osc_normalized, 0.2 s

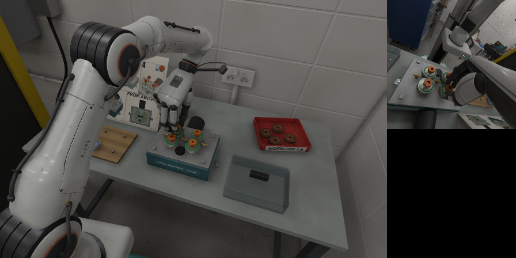R 542 -150 123, -6 1 -100, -91 42 6, 18, tips 22 44 177, 34 83 178, 9 84 178, -15 61 79, -31 60 72. Base. Camera -69 -294 699, 72 10 -68, 18 -98 4

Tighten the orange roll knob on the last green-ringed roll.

[0.004, -0.001, 0.001, 0.003, -0.001, -0.557, 0.96, -0.010, 0.006, -0.002, 0.000, 0.000, 0.000, 0.000, 0.000, 0.000, -0.001, 0.006, 0.002, 0.000, 0.000, 0.000, 0.000, 0.000, 0.000]
